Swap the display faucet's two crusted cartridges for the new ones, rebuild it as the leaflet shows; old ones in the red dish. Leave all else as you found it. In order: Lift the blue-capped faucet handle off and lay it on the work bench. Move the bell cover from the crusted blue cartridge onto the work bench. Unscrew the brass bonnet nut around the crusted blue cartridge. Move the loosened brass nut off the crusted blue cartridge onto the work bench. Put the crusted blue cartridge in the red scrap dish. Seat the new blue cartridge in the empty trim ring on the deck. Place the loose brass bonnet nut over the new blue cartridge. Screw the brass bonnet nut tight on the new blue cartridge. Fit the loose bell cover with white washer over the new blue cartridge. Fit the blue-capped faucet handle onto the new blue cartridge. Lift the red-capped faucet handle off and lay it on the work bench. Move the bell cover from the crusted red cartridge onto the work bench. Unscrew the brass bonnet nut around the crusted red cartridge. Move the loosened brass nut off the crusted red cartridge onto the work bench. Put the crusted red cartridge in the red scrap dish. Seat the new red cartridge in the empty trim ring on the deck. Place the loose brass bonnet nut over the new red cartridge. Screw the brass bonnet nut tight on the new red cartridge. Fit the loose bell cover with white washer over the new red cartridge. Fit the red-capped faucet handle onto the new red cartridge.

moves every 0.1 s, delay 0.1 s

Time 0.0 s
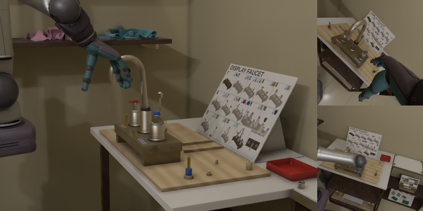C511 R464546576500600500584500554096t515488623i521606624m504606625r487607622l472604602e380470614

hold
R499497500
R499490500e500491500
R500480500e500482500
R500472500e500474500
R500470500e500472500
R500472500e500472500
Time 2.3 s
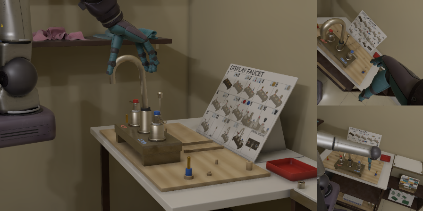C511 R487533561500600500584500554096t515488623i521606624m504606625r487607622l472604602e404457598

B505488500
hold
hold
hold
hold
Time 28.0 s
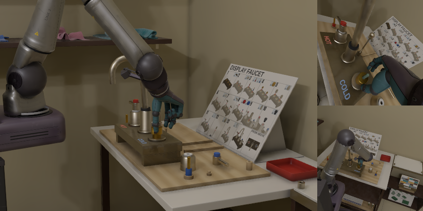C511 R507584605497600508555495583042t517517625i524574625m506574625r490540566l479539559e440466582

R470499496t498501500
R465499516t500499500
R463500525i501496500
R477501534i501489499
R497502538i500490499m501493499
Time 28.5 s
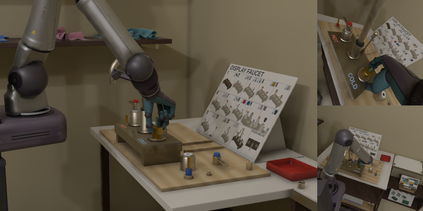C511 R497583606498600508555494583045t514520624i524577626m505582626r490540566l479539559e433463584

R518501524i500498500m501492499
R528500503m500498500
R533500486i500502500
R533499478i500501500m500501500
R521499465t493506500
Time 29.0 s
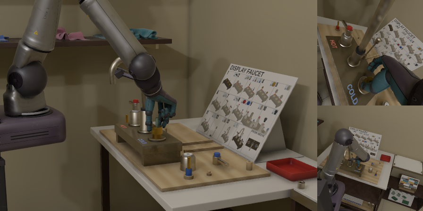C511 R503584611496600508555495583048t524511625i524573625m506573625r490540566l479539559e439465583

R501499459t492513499
R480500473t497506499
R470499497t499501500
R465499516
R463500526
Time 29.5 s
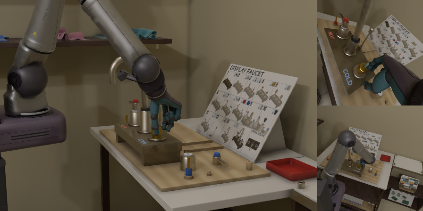C511 R502583601498600508556494583041t515520624i522579626m506574625r490540566l479539559e436464582

R476501534i501490500
R497502538i501490499m501493499
R518500523i500498500m500492499
R528500502i500501500m500498500
R532500486
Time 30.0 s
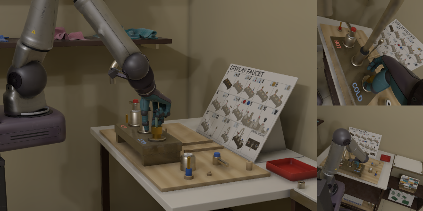C511 R499584613497600508555495584038t516519625i524572625m506573625r490540566l479539559e436464585

R533499479i500501500m500501500
R521499466t493505499
R502499459t492512499
R480500473t496506499
R470499496t498501500
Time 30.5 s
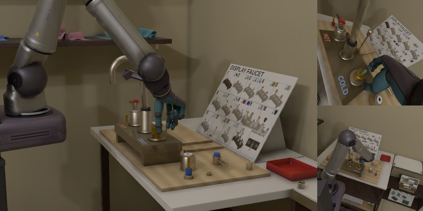C511 R506584601497600508555495583039t516520624i524574625m506574625r490540566l479539559e439466580

R464499516
R462500526t501499500
R476501535i502490499
R497502538i501490499m501493499
R518500523i500498500m501492499
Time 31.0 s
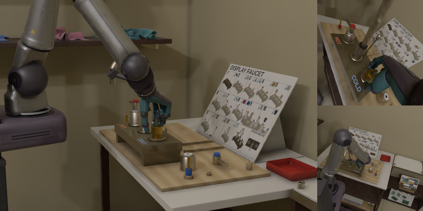C511 R495583610497600508555495583039t515520624i524573625m506575625r490540566l479539559e433463584

R528500502m500498500
R533500486i500501500
R534499482i500501500m500501500
R529499486t493506500
Rt492513500
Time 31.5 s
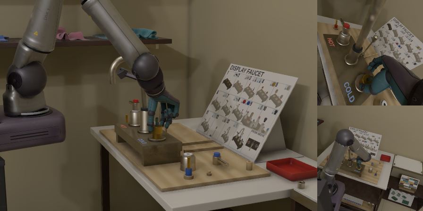C511 R507583608497600508555495583045t517514625i524574625m506574625r490540566l479539559e441466582

Rt495510499
Rt498502500
Rt501499500
hold
Rt501498500
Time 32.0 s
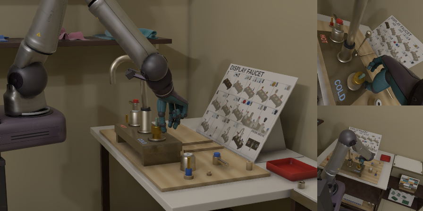C511 R509584608497600508555495583038t514521624i524574625m506574625r490540566l479539559e442467582

hold
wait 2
R490499481
R482499466
R473499473
R469499496
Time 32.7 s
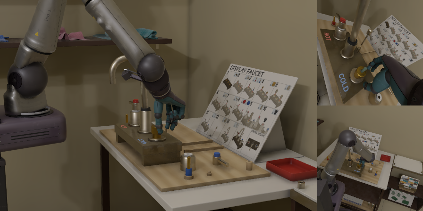C511 R505583600497600508555495583040t515519624i524574625m506574625r490540566l479539559e439466580

R465500516
R462501526
R477501534i501488500
R497501538i500489499m501492499
R518500523i500498500m501492499
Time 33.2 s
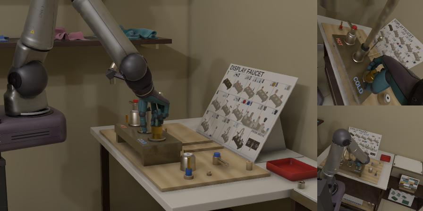C511 R496583612497600508555495583039t515519624i524572625m506574625r490540566l479539559e433463584

R528500503i500501500m500498500
R533500487
R533499479i500501500m500501500
R521499466t493505500i500501500
R502500458t490512499
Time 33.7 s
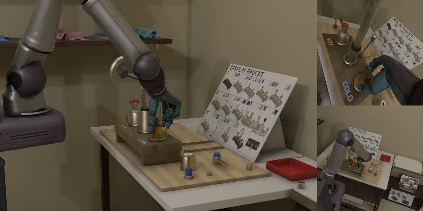C511 R506583607497600508555495583045t518514625i524574625m506574625r490540566l479539559e440466582

R481500473t495508499
R470499497t498502500
R464499517t501499500
R462500526
R477500534i502489499
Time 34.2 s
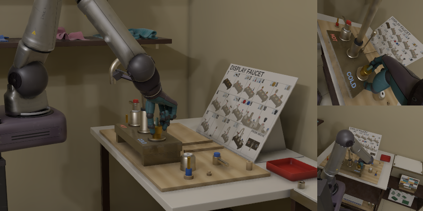C511 R498583605498600508556495583046t515520624i524581626m505581626r490540566l479539559e434463582

R497501538i500490499m501492499
R518500523i500498500m500492498
R528500503i500501500m500498499
R533500486m500501500
R533499478i500501500
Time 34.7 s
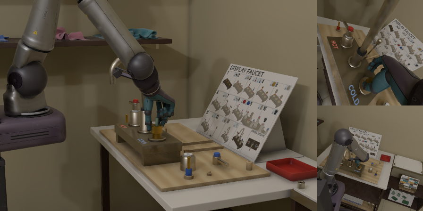C511 R501584612496600508555495584043t524515624i524574625m506573625r490540566l479539559e437464584

R521499465t493504500
R502500458t492512500
R481501473t495507499
R470499497t497502500
R464499517t499499500
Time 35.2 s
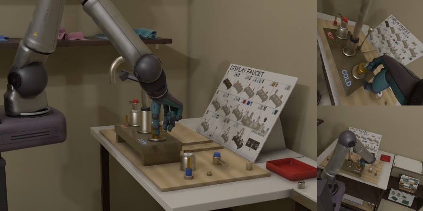C511 R503583600497600508555495583040t514521624i523578625m506574625r490540566l479539559e438465580

R462500526
R478500533i501489500
R499500536i500493500m501492499
R520500523i500499500m500493499
R528501502m500498500
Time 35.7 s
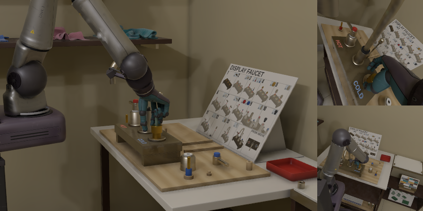C511 R498584613497600508555495584039t515519624i524573625m507573625r490540566l479539559e434463584

R533500486m499500500
R532499478i500501500m500501500
R520499466t493506499
R500500460t494512499
R480500473t498505500
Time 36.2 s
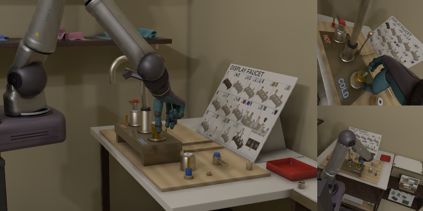C511 R506584603497600508555495584040t515519624i524574625m506574625r490540566l479539559e440466581

R470499497t500501500
R464500517
R463501523499499500500t501499500
R483500517495499499500i501489499
R507500510492499497500i500492499m500492499
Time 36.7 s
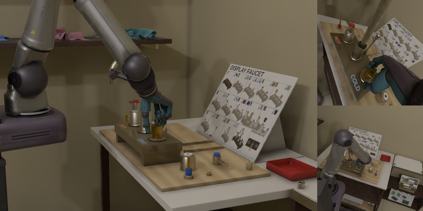C511 R495583607498600507555495584043t515520624i524575625m507582626r490540566l479539559e432463583

R519500505492500497500i500499500m499490498
Rm499491498
Rm500497499
Rm500501501
Rm500503501
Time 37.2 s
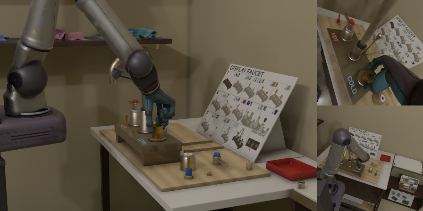C511 R500584607500600500555500584038t515520624i524573625m506573625r490540566l479539559e434463585

R500499500
Rt500505500i500495500m500495500
R500498500m500495500
Rt500505500i500495500m500495500
Rt500501500i500495500m500495500
Rt500499500i500495500m501500500
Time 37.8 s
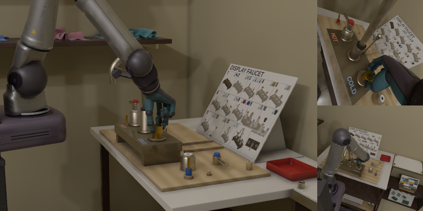C511 R500583607500600500555500584030t515523625i524568626m506569626r490540566l479539559e434463585

Rt500505499i499498499m500498499r500500499
Rt501514497i499496499m500495498r500500497l500500498
R499499499t502516496i499495498m500494497
R499498500m500494498r500500497l501500497
R499497500t501514497i499493498m500492498r500500497
